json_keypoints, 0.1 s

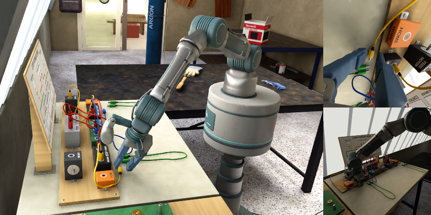R 608 444 42, 36 -22 -91, 93 1 37, 27. Base. Camera 630 1396 655, -15 -91 -38, -99 13 7
{"arm": {"points": [563.9, 469.7, 151.0, 586.0, 443.6, 33.7, 629.2, 443.9, 51.0]}, "base": [0.0, 0.0, 0.000]}

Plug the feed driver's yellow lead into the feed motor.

{"arm": {"points": [565.6, 468.9, 139.3, 587.7, 442.9, 21.9, 631.4, 443.3, 39.5]}}
